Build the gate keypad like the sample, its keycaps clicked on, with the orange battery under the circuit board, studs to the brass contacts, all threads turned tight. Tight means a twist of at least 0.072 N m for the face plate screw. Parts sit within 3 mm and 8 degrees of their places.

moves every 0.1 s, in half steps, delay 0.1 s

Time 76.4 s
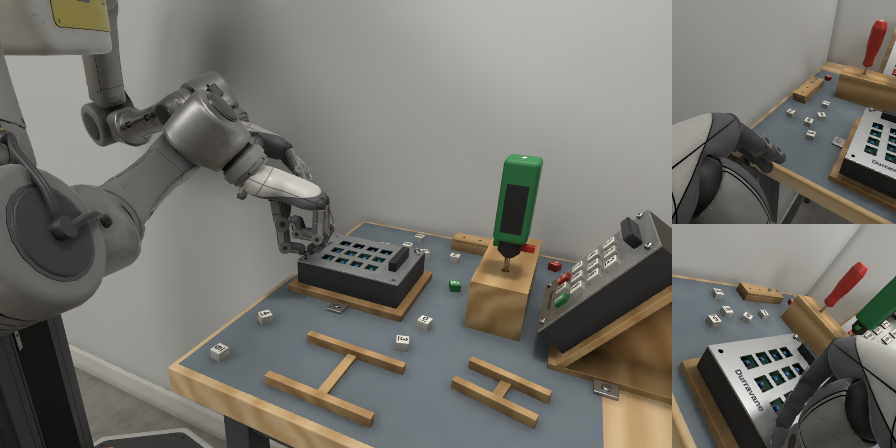C521 R488570405511599500599489504000t518542622i519559625m507547573r489544565e443531317 L471561453514581443406494467104t509510633i525388635m506387635r489387631e366539519

R502498502
R502500500
R499500496
R497498495
R493498495
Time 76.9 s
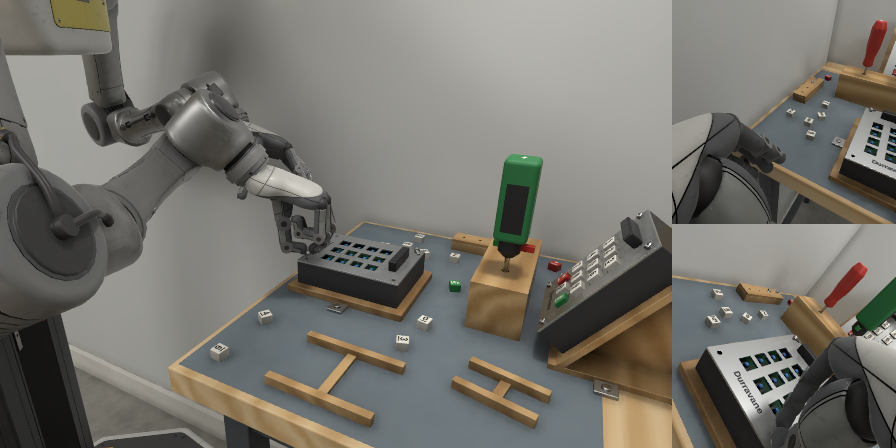C521 R489570405511599500599489504000t518543622i519560625m507547573r489544565e443530317 L471561453514581443406494467104t509510633i525388635m506387635r489387631e366539519

R492500500
hold
R497500505
R497498505
R499498504
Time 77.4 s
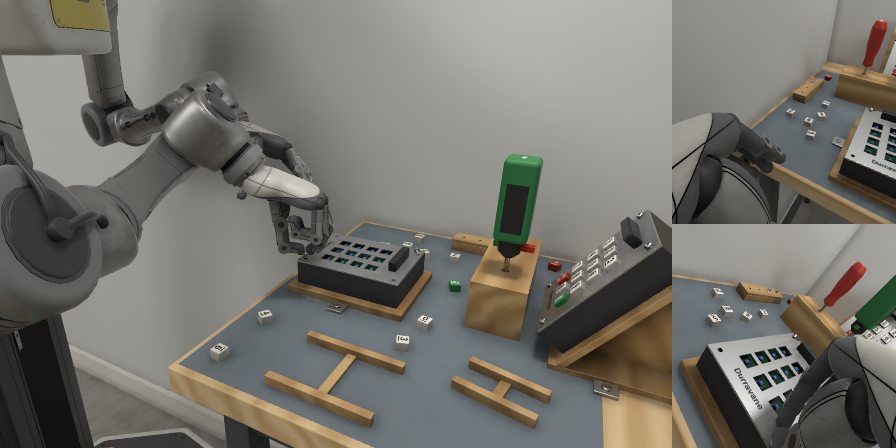C521 R488570405511599500599489504000t518543622i519560625m507547573r489544565e442531318 L471561453514581443406494467104t509510633i525388635m506387635r489387631e366539519

R503500503
R504500499
R502498498
R497498497
hold
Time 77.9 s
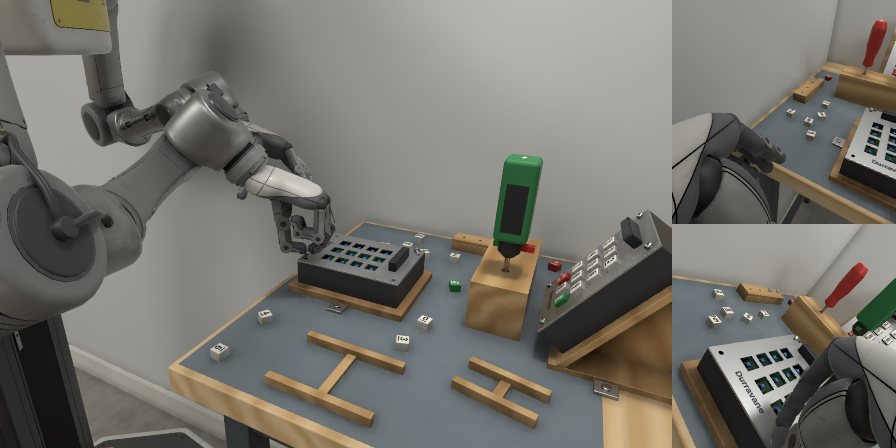C521 R488570406511599500599489504000t518543622i519560625m507547573r489544565e443531318 L471561453514581443406494467104t509510633i525388635m506387635r489387631e366539519

R496500499
hold
hold
hold
R498502498
